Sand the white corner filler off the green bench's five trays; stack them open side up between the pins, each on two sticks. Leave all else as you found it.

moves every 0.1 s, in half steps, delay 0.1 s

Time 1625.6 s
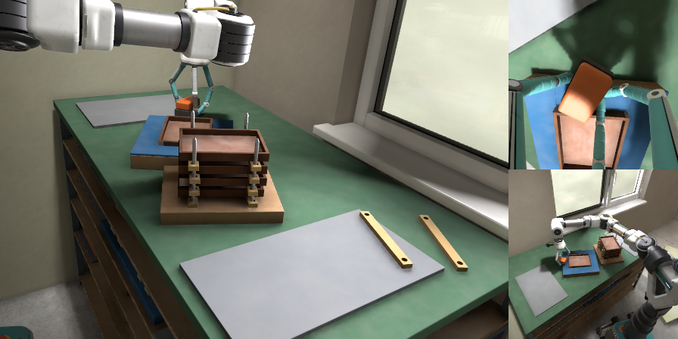C525 R461602559496600496592502460037t500460699i506517694m495517694e488531476

R595494508496522500500
R599496505496522500500
R576494491498516500500
R544496476
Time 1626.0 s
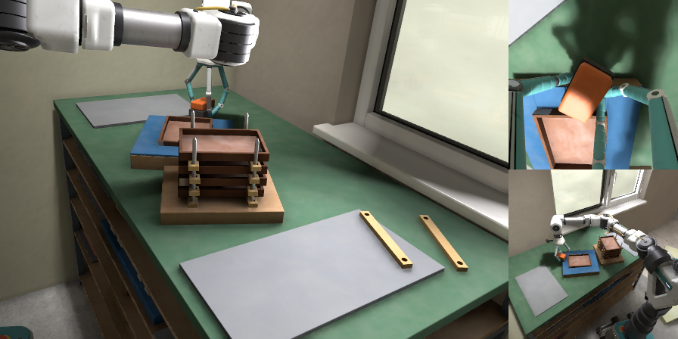C525 R474602561495600494587502451037t500460699i506517694m495517694e488531475

R495498470
R462500479
R474498502
R506494518i486480492m506479494
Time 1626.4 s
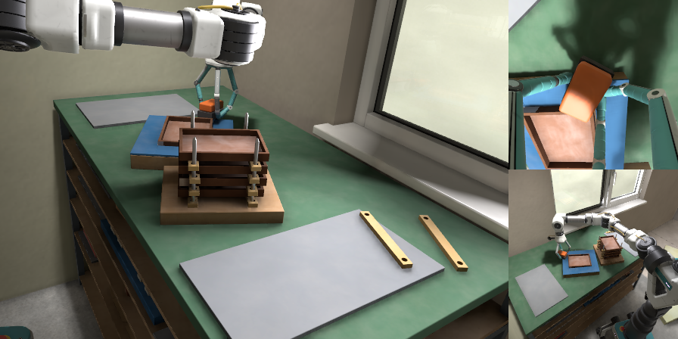C525 R478602558495600495585502448037t500460699i507516694m498517693e489530472

R527492510
R521494490
R488498477i488480493m508478494
R462500481
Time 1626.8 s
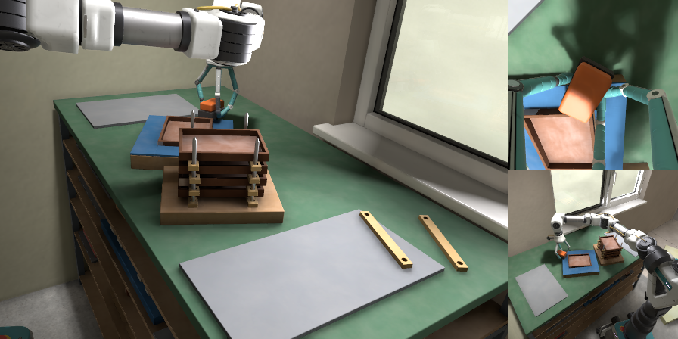C525 R479602559495600494585501448037t500460699i505517694m496517693e489530473

R474498502
R506496518
R527492510
R523492490
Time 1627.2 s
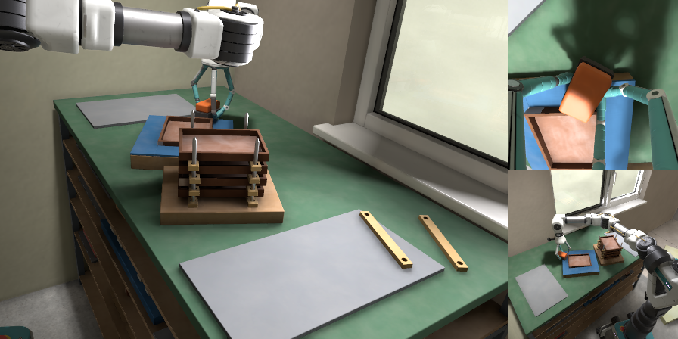C525 R477602559495600495586501448037t500460699i506517694m497517694e489530473

R488498477m507477493
R462500479
R474500502
R504496520i486481492m504477495
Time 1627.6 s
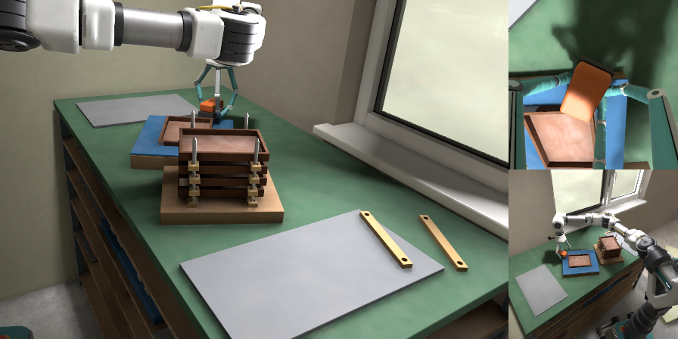C525 R478602558495600495586502448037t500460699i507516694m498517693e490530472

R527492510
R523492490i488480492m507476493
R490498477
R462500479
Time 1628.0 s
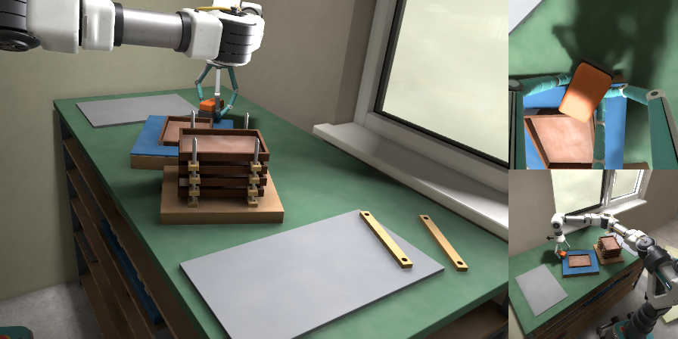C525 R479602559495600494585502448037t500460699i505517694m496517694e489530473

R474500502
R506496518
R527492510
R523492490
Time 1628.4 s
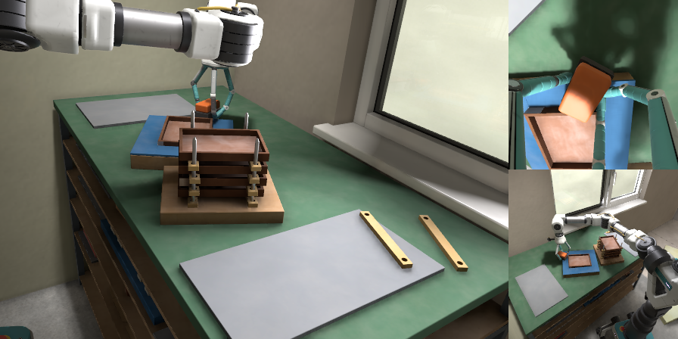C525 R477602559495600494586501448037t500460699i505516694m496517694e489531473

R488498477
R462500479
R474498504
R504496520m503476495
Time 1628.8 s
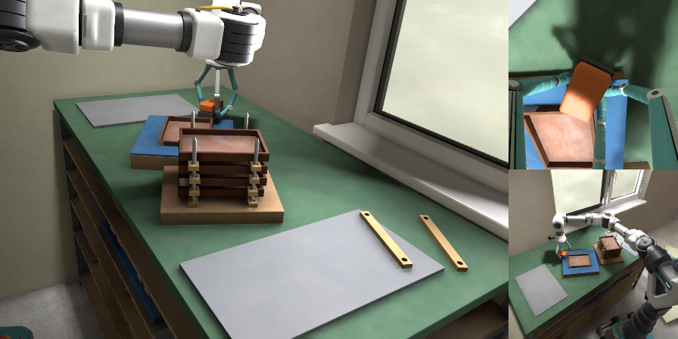C525 R478602558495600495586502448037t500460699i507516694m498517693e489530472

R527492510m505475494
R523494490
R490498477
R462500479
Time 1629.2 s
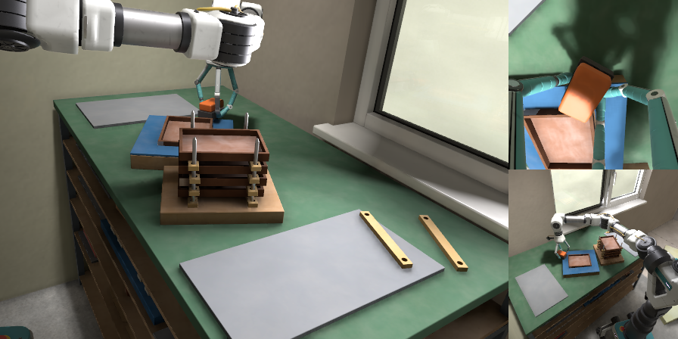C525 R479602559495600494585502448037t500460699i505516694m496517694e489531473

R474498502
R506494518
R527492510
R523492490
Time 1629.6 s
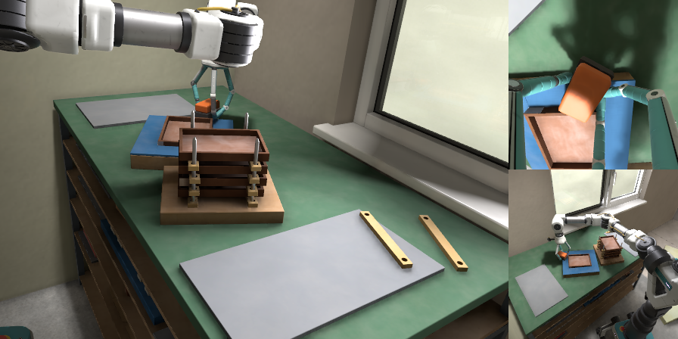C525 R477602559495600494586501448037t500460699i505516694m496517694e489531473

R490498477
R462500479
R474498502
R504496518
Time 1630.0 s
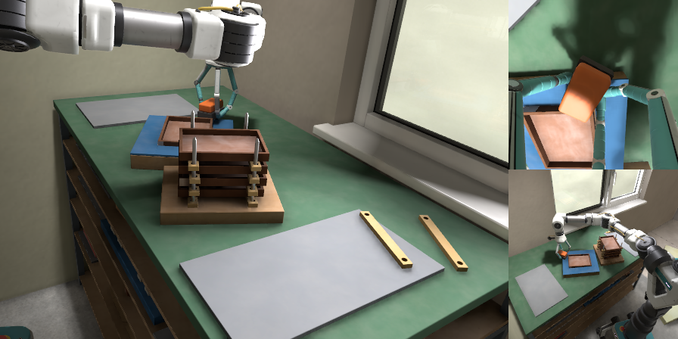C525 R478602558495600495586502448037t500460699i506516694m497517694e489530472

R527492510
R523494490i490480493m506474493
R490498477
R460500481
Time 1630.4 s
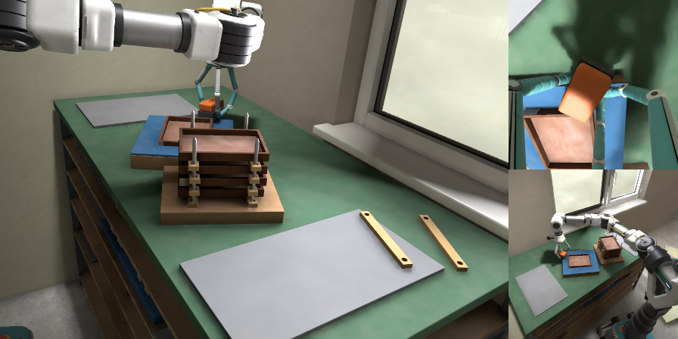C525 R479602559495600494585502448037t500460699i505516694m496517694e489531473

R454500506
R464498525e483506534
R462494524502492500500e485506531
R447494509502484500500
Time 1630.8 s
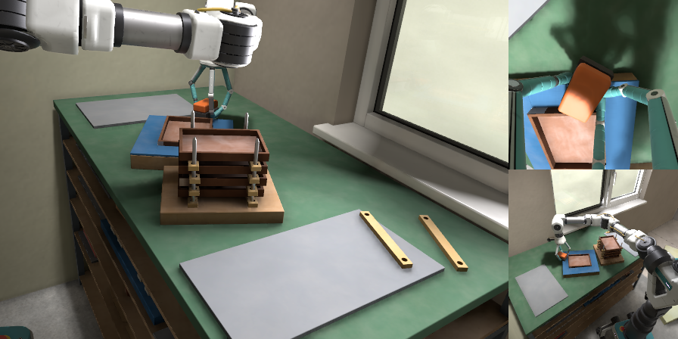C525 R474603559495600495586501448037t500460699i505516694m496516694e488531474

R431494490504478498500
R428494482504478498500
R447494487504484500500
hold
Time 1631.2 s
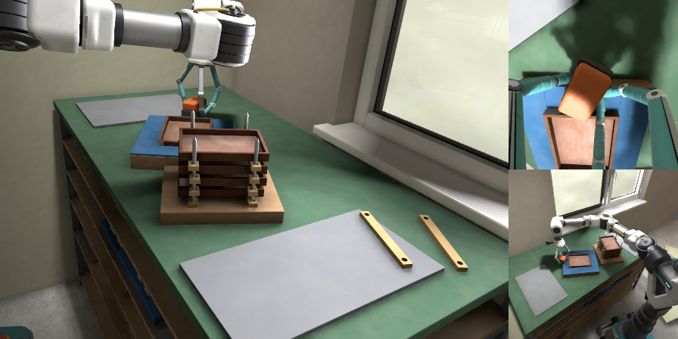C525 R465602560496600496590501457037t500460699i505516694m496516694e488531476

hold
R496496496
hold
Rm506473493
R518496498498504500500
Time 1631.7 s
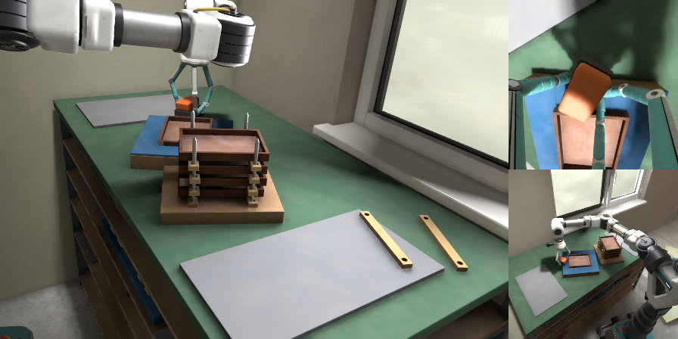C525 R461602559496600496592502461037t500460699i505516694m496516694e488531475

R551496503492514503500
R583496507488522505500
R599496511487526507500
R590496500488522505500
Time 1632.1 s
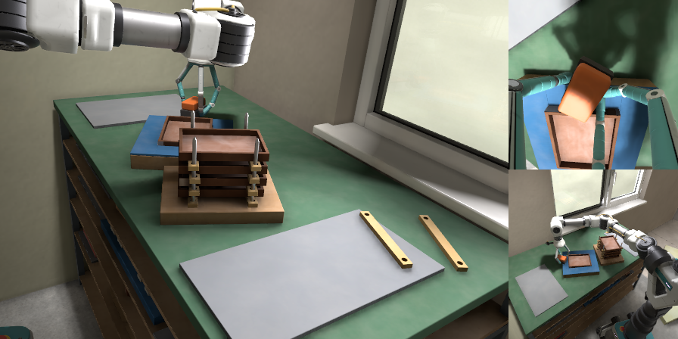C525 R468602560495600493589502455036t500460699i505516694m496516694e487532476

R563494482494514503500
R520496472
R473502472
R463502491
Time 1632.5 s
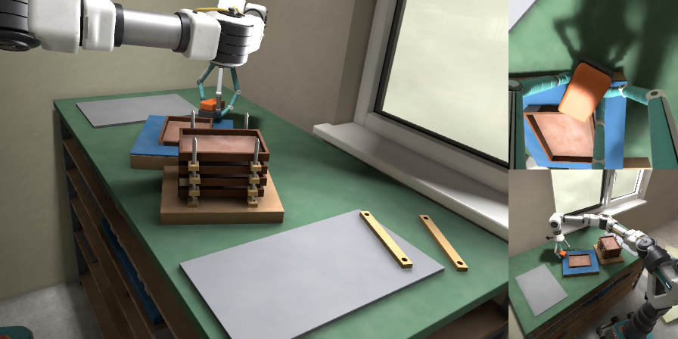C525 R480602558491599489584502446036t500460699i505516694m496516694e487531476

R491498509m503473494
R519492512
R530490499
R509496485
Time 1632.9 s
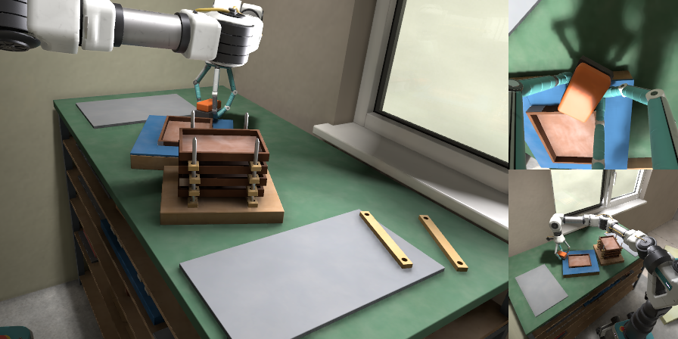C525 R478602559491599489584502446036t500459699i505516694m495516694e487532476

R478502478
R459502494
R459500516
R458494522502496498500
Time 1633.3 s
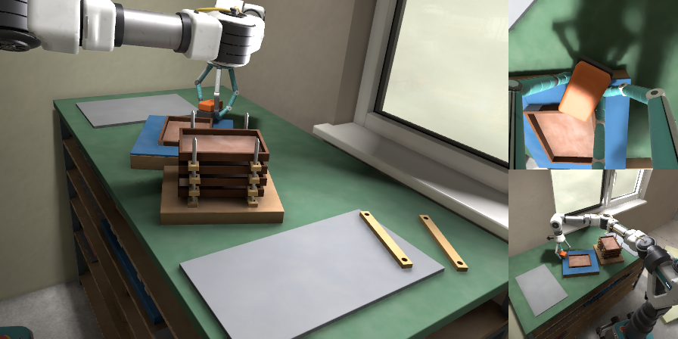C525 R477603558491599490584502446036t500459699i506515694m497516694e488531475

R447492515506488495500
R434494498512480495500i492480494m505473493
R424494485514474495500
R436494484512476495500
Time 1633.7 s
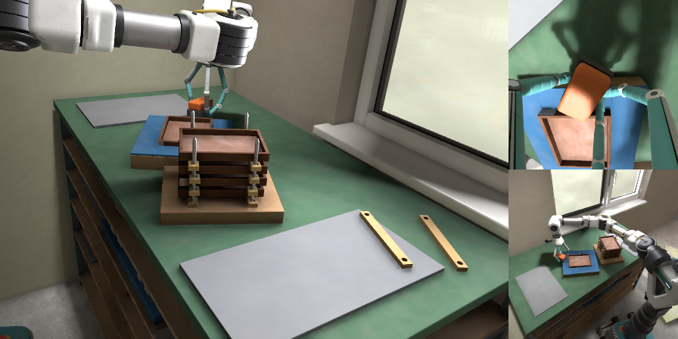C525 R469602560494599491587501451036t500459699i504515694m495516694e486532477

R457494490
R479496494
hold
hold
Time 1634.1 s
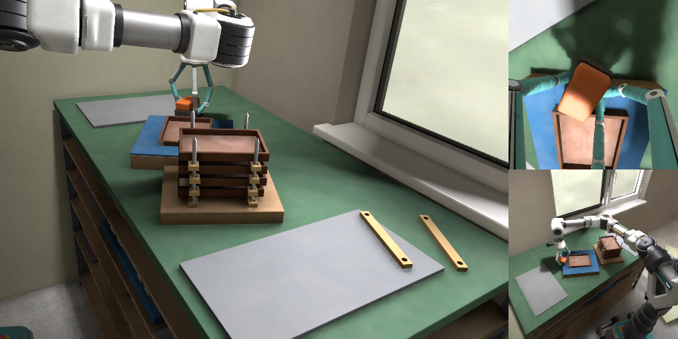C525 R462602559497600496592501460036t500459699i504515694m495516694e488532475

hold
R496496500500494502500
R494496505500486502500
R493496509500474502500
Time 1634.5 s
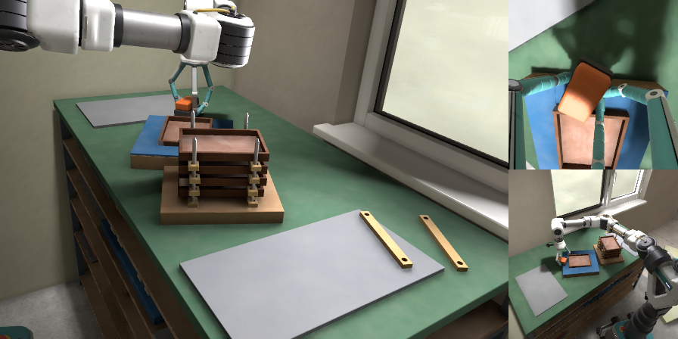C525 R461602559496600496592502462036t500459699i504515694m495516694e488532475

R489496513500466502500
R487496515500458502500
R487496515500454502500
R487496515502452502500
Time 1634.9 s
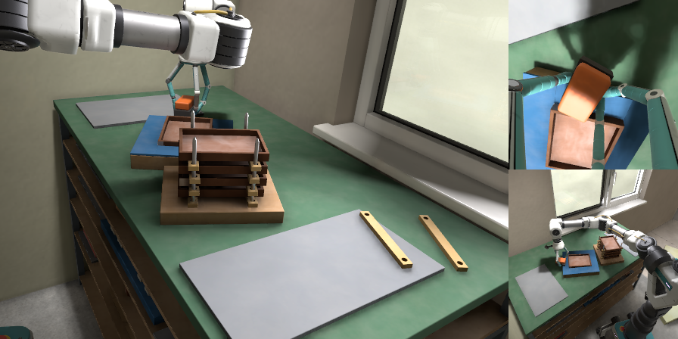C525 R460602561496600495598503481036t500459699i504515694m495516694e486533478

R485496517502452502500
R485496517500452502500
R485496517500452502500
R485498517500452502500
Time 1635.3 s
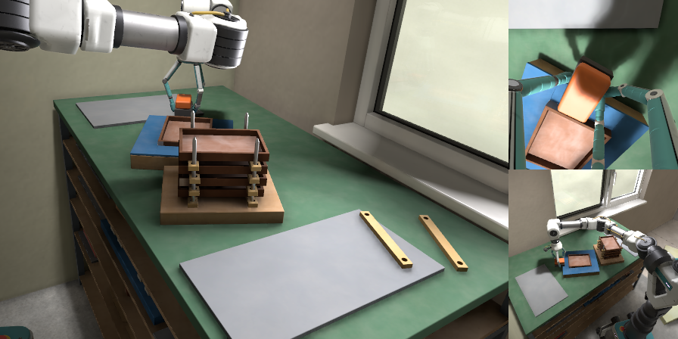C525 R458602565496600494600504508036t500459699i504515694m495516694e484534482

R487498517500452502500e484500526
R487496515500454502500
R487496515500458502500
R489496511500466502500
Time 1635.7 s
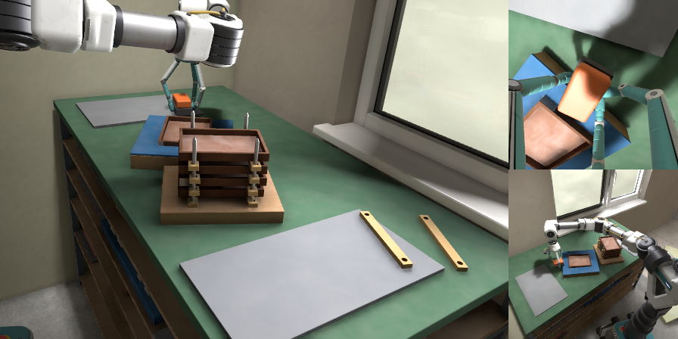C525 R456602568496600493594506535036t500459699i504515694m495516694e482534486

R491496507500474502500
hold
R498496500
hold
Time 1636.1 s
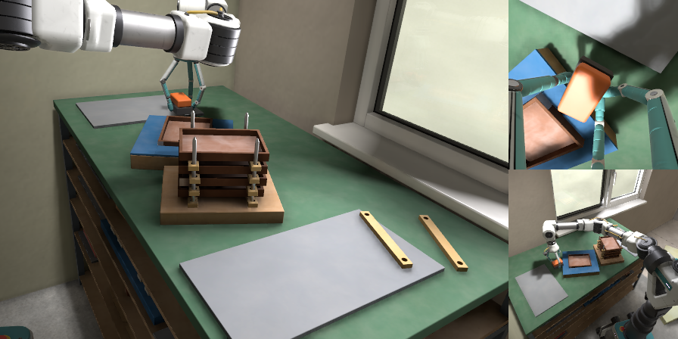C525 R455602569496600492588507547036t500459699i504515694m495516694e480534488

Ri493480494m505472493
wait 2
R474496482491488495500
R453496464483480489500
R447496443483480489500
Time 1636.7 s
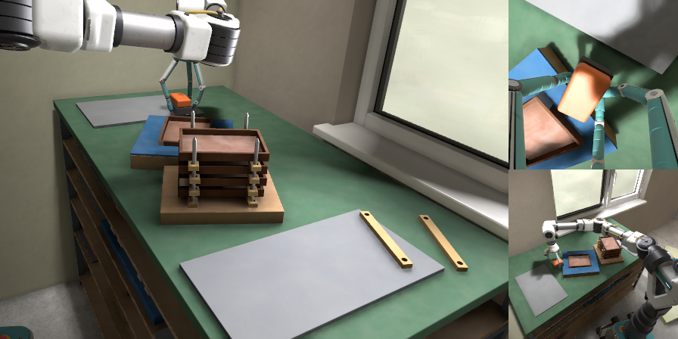C525 R454602568498599490586507550036t500459699i504515694m495516694e480534488

R464494431
R507496445
R541500470
R566506492
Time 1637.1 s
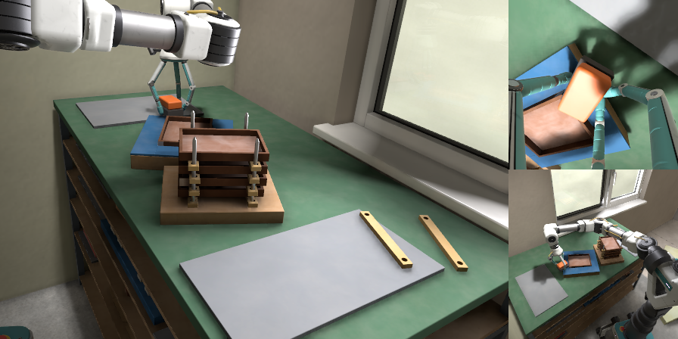C525 R450602559503599485583506555036t500459699i505516694m495516694e480534487

R566506502i489481493m511481493
R516500519
R455492530
R430490508500498500500
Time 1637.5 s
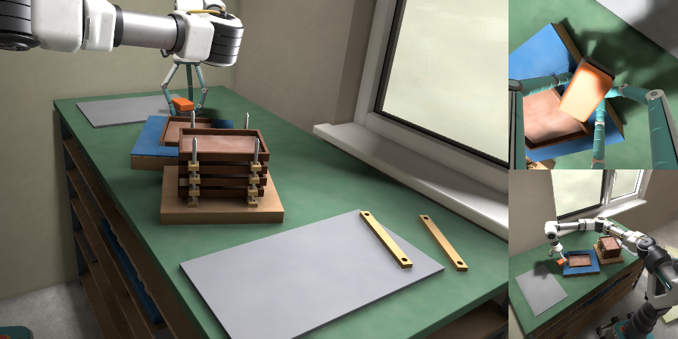C525 R457603561502599484583507555037t500460699i505516694m496516694e482534485

R451490474
R519496466
R567502484
R536502519
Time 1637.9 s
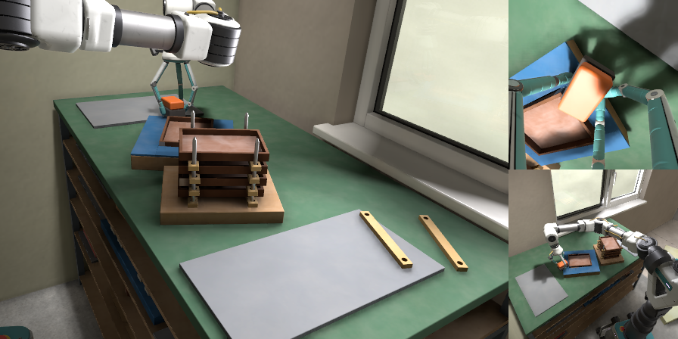C525 R452602559502599485583507556037t500460699i505517694m496516694e481535487

R475498532i489479492m511480492
R440490507
R455490474
R521496466
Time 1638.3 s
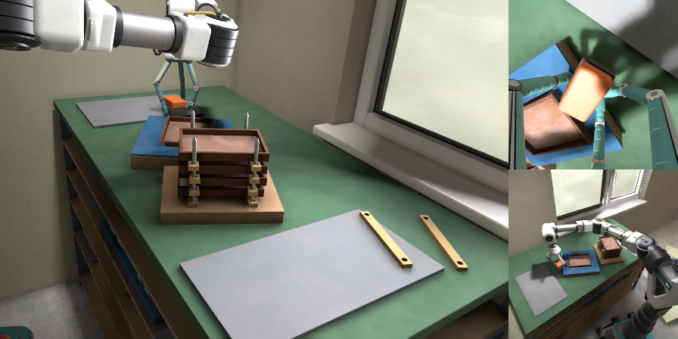C525 R450603562502599484583507556037t500460699i505516694m496516694e479535489

R567502484
R536502519
R475498532
R440490507
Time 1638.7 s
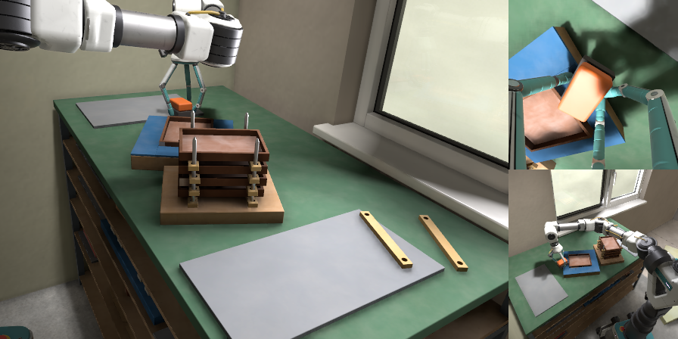C525 R456603561502599484583507555037t500460699i505516694m496516694e481534486

R455490474
R519496466
R567502484
R536500519m510479493
